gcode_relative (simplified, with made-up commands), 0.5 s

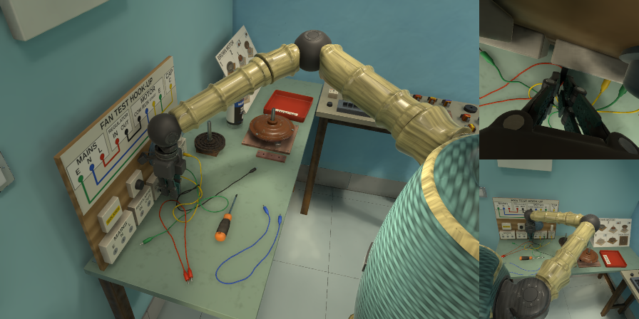R 770 -77 68, 6 -2 -100, 20 -98 3, 9. Camera 234 492 835, 36 -67 -65, -87 -49 2

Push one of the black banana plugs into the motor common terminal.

G91 G1 X15.4 Y1.8 Z1.4 A0.1 B-1.0 C0.0 S0.4
